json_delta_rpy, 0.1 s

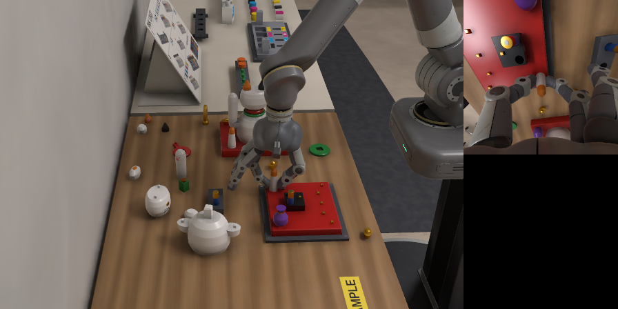R 499 169 51, 3 -1 -100, 98 -18 3, 13, tips 0 -19 175, 30 96 176, 0 17 177, -30 96 176. Base. Camera 647 1365 904, -3 -84 -54, -100 4 0

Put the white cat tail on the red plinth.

{"arm": {"position": {"x": 0.0, "y": 0.0, "z": -3.0}, "grip": 0.00, "ring": {"ring_x": 0.0, "ring_y": -1.7, "ring_z": 1.4}}}
